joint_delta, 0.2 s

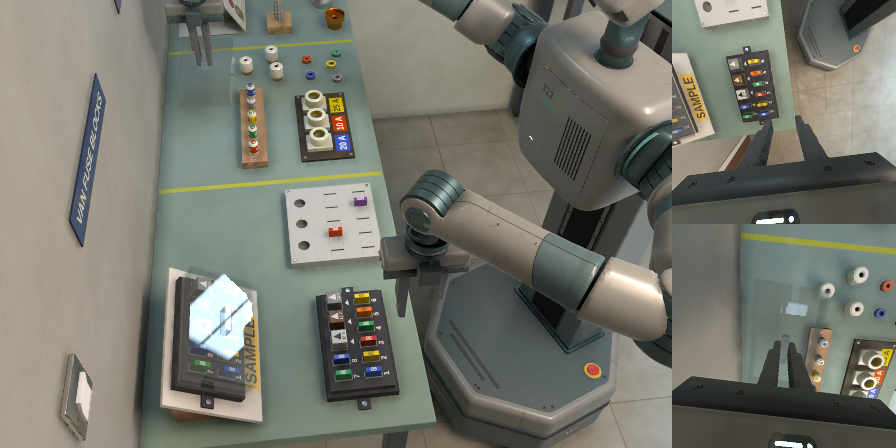R joints -53 133 14 49 140 -76 -87, 634 -691 141, 0 0 -100, -91 41 0, 13. L joints 116 39 -100 103 -69 92 -48, 577 196 218, 0 0 -100, -94 35 0, 42. Torso joints 642. Camera 968 679 1174, -29 -57 -77, -89 46 -1

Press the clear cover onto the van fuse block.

R586493502674441546670487
